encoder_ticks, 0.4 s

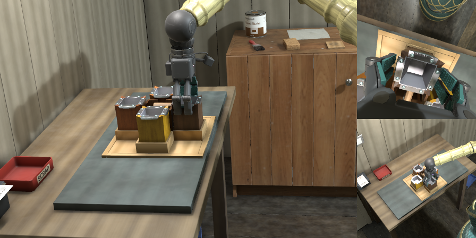R joints 137 56 45 118 -70 -76 -115, 637 -312 121, 1 0 -100, 28 96 0, 98. Torso joints 519. Camera 775 1277 727, -7 -92 -38, -99 10 -8
3605,2690,2557,3386,1247,1182,744,98,519

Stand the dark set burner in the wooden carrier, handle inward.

3657,2683,2585,3358,1306,1117,724,98,519
